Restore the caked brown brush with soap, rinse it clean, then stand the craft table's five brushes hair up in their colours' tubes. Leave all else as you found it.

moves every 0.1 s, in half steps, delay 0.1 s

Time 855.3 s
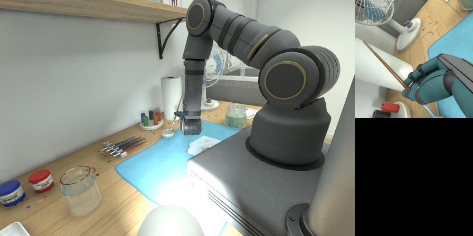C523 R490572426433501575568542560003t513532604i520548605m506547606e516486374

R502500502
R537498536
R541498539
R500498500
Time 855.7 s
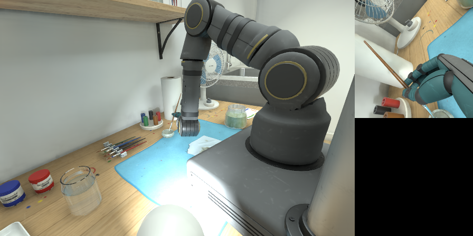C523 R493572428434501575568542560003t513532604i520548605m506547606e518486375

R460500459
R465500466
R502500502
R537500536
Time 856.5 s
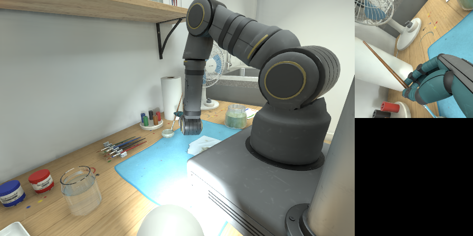C523 R492572427433501575568542560003t513532604i520548605m506547606e518486375

R502500502
R537500536
R541500539
R500500500
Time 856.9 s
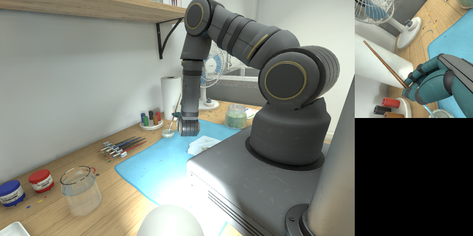C523 R493572428434501575568542560003t513532604i520548605m506547606e518486375

R459500461
R465500466
R502500500
R537498536
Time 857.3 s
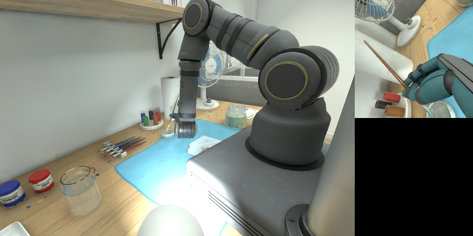C523 R489572424434501575568542560003t513532604i520548605m506547606e516486374

R541498539
R500498500
R459500461
R465500466
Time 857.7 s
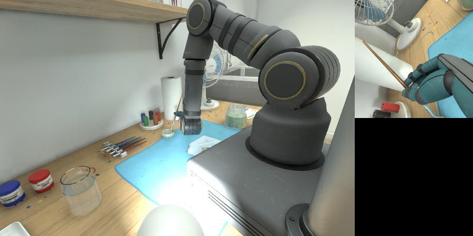C523 R492572427433501575568542560003t513532604i520548605m506547606e518486375

R502500502
R537500536
R541500539
R502500502
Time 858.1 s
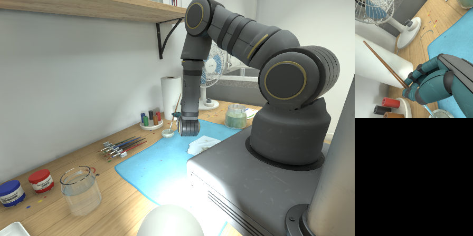C523 R493572428433501575568542560003t513532604i520548605m506547606e518486375

R465498464
R468500469
R498500498
R516500517
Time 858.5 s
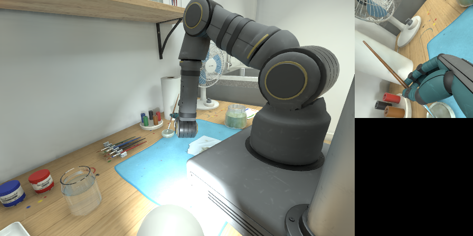C523 R489572424433501575568542560003t513532604i520548605m506547606e516486374

hold
R504500503
hold
hold
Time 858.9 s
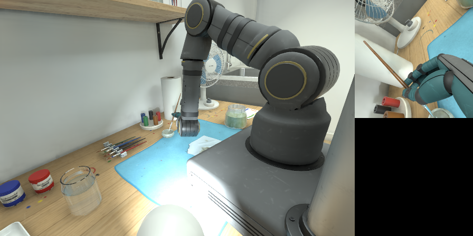C523 R491572426433501575568542560003t513532604i520548605m506547606e517486375

R512500514
R517500519e502498500
R493498495
R463498464
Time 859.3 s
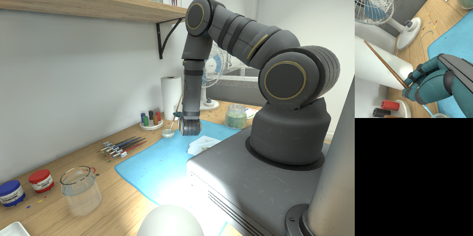C523 R492572428433501575568542560003t513532604i520548605m506547606e517486375

R472500471
R507500507
R539500538
R540500541
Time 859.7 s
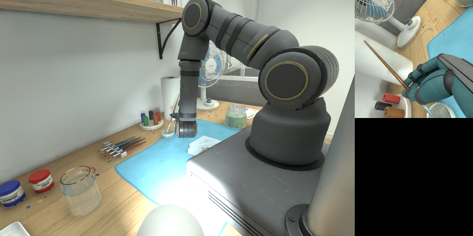C523 R491572426434501575568542560003t513532604i520548605m506547606e516486374

R500500500
R460500459
R465500464
R504498503
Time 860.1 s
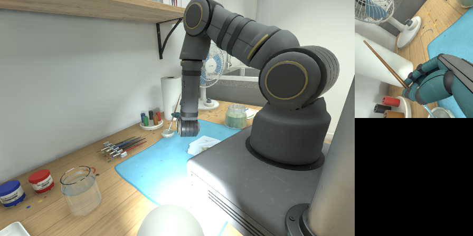C523 R488572423433501575568542560003t513532604i520548605m506547606e515486373

R537498536
R540500541
R500500500
R459500461
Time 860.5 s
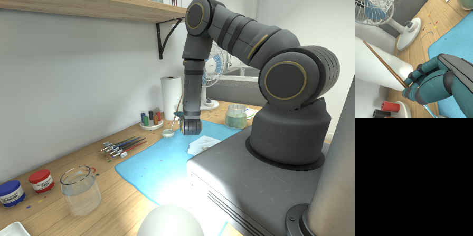C523 R493572429434501575568542560003t513532604i520548605m506547606e517486375

R465500466
R504500503
R537500536
R541498539
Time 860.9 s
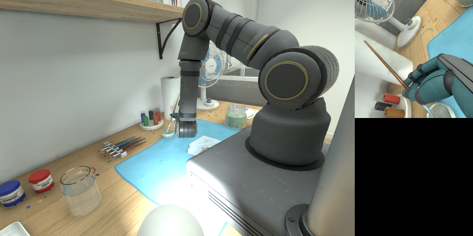C523 R491572426434501575568542560003t513532604i520548605m506547606e516486374

R500498500
R460500459
R465500466
R502500502
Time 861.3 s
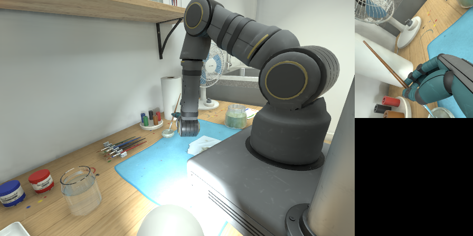C523 R488572423433501575568542560003t513532604i520548605m506547606e515486373

R537500536
R541500539
R500498500
R459498461
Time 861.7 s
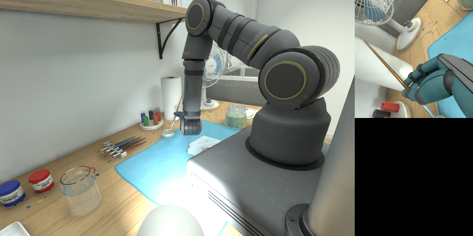C523 R493572428434501575568542560003t513532604i520548605m506547606e518486375

R465500466
R504500503
R537500536
R541500539
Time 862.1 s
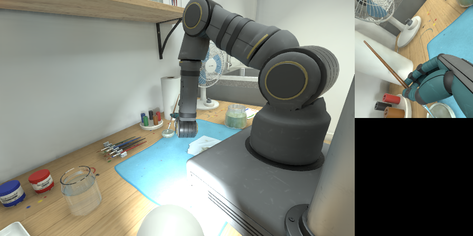C523 R491572426434501575568542560003t513532604i520548605m506547606e517486374

R500500500
R460500459
R465500466
R502500502
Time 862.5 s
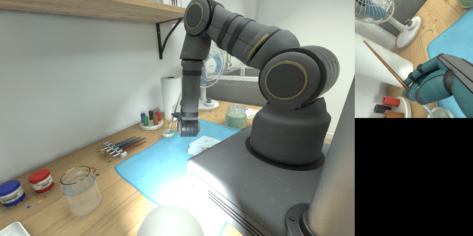C523 R488572423433501575568542560003t513532604i520548605m506547606e515486373

R537500536
R541498539
R500498500
R459498461
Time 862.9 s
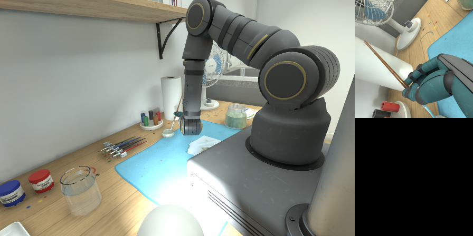C523 R493572428433501575568542560003t513532604i520548605m506547606e518486375

R465500466
R502500502
R537500536
R541500539
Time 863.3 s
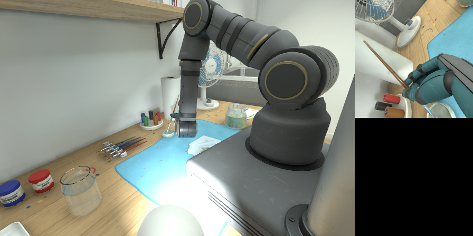C523 R491572426434501575568542560003t513532604i520548605m506547606e517486374

R500500500
R459500461
R465500466
R502500502
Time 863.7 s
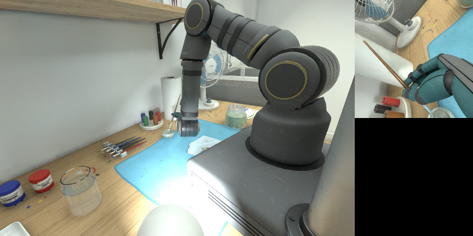C523 R488572424433501575568542560003t513532604i520548605m506547606e515486374

R537500536
R541498539
R500498500
R459498461
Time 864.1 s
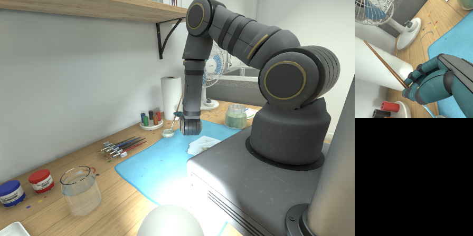C523 R493572428433501575568542560003t513532604i520548605m506547606e518486375

R465500466
R502500502
R537500536
R543500539
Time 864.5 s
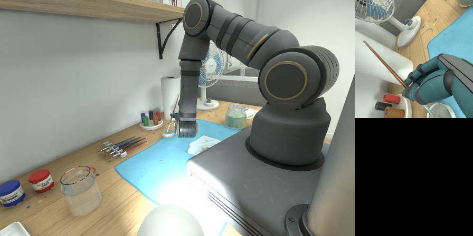C523 R491572426434501575568542560003t513532604i520548605m506547606e517486375

R504500501
R465500464e474504482
R466500468
R496500497
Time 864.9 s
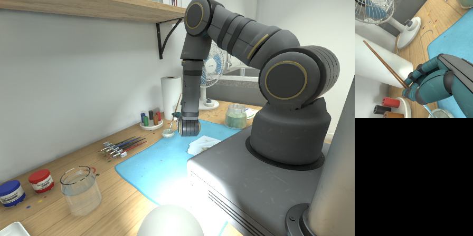C523 R489572424433501575568542560003t513532604i520548605m506547606e515486373

R516500517
hold
hold
hold
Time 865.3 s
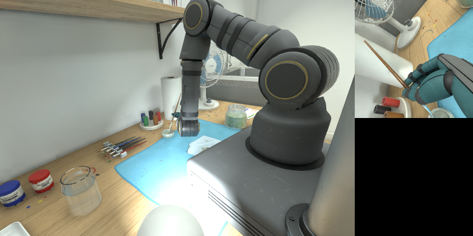C523 R491572426433501575568542560003t513532604i520548605m506547606e516486374

R512498512
R517498519
R495500495
R465500464
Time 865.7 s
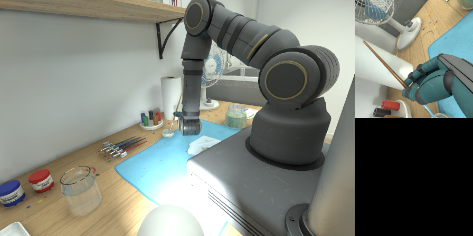C523 R492572428434501575568542560003t513532604i520548605m506547606e517486374

R472500471
R505500507
R539500538
R540500541
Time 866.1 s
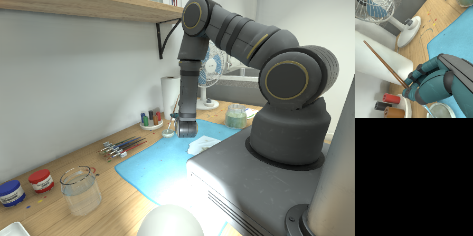C523 R491572426434501575568542560003t513532604i520548605m506547606e516486374

R500498500
R460500459
R465500464
R502500502
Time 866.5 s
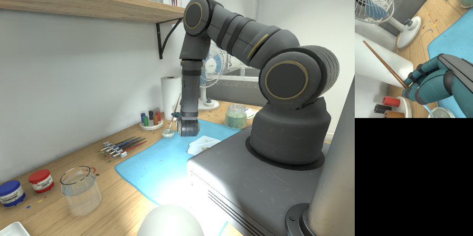C523 R488572423433501575568542560003t513532604i520548605m506547606e515486373

R537500538
R540500541
R500498500
R460498459
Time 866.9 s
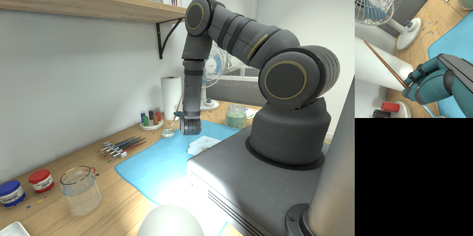C523 R493572428434501575568542560003t513532604i520548605m506547606e517486375

R465500464
R504500503
R537500536
R540500541
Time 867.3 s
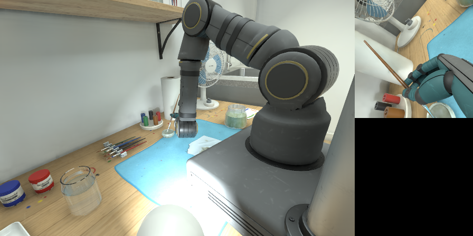C523 R491572426434501575568542560003t513532604i520548605m506547606e516486374

R500500500
R460500459
R465500464
R502498502
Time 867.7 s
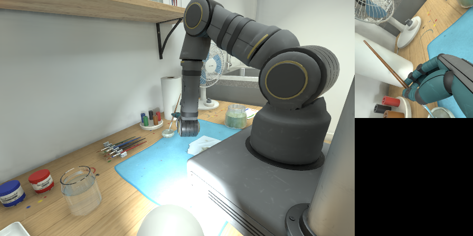C523 R489572424433501575568542560003t513532604i520548605m506547606e516486374

R537500538
R540500541
R500500500
R460498459
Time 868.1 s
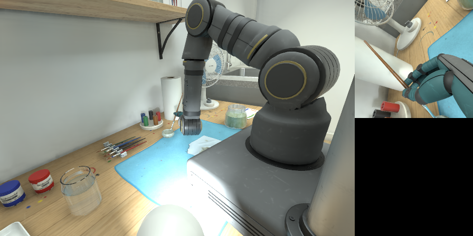C523 R493572428434501575568542560003t513532604i520548605m506547606e517486375

R465500464
R504500503
R537500536
R540498541
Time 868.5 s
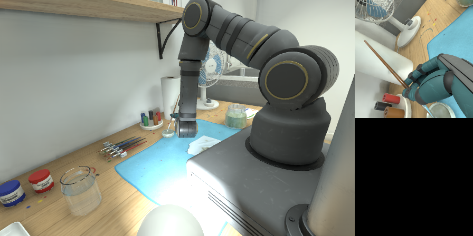C523 R491572426434501575568542560003t513532604i520548605m506547606e516486374

R500498500
R459500461
R465500464
R502500502
